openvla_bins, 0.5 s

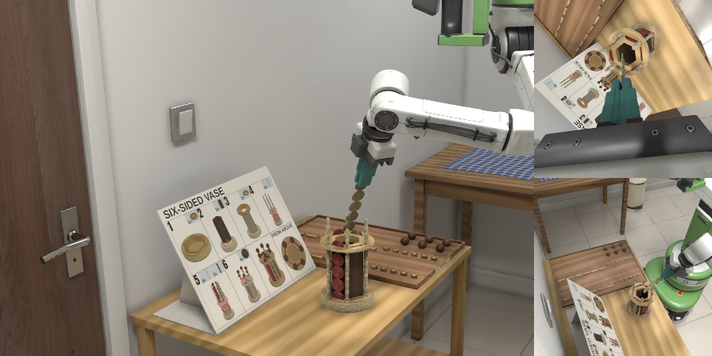R 209 2 1577, -15 76 63, 38 64 -67, 3. Base. Camera 774, -3 -96 -28

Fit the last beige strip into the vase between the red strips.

118 118 147 66 137 102 9 128 128 128
